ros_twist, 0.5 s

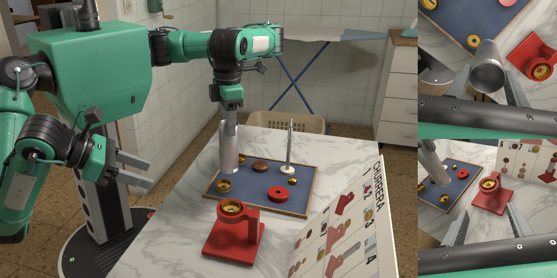R 612 -177 233, 41 75 -53, 88 -48 0, 59. L 583 95 238, -1 1 -100, 87 -50 -1, 51. Base. Camera 1165 -476 633, -67 58 -47, 67 74 -3

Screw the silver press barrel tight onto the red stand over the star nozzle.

right_twist: {linear: {x: 0.001, y: 0.000, z: 0.000}, angular: {x: 0.00, y: 0.00, z: 0.00}}
right_gripper: {position: 0.059}
left_twist: {linear: {x: 0.112, y: -0.107, z: 0.048}, angular: {x: 0.00, y: 0.00, z: 0.70}}
left_gripper: {position: 0.041}
cmd_vel: {linear: {x: 0.000, y: 0.000}, angular: {z: 0.000}}
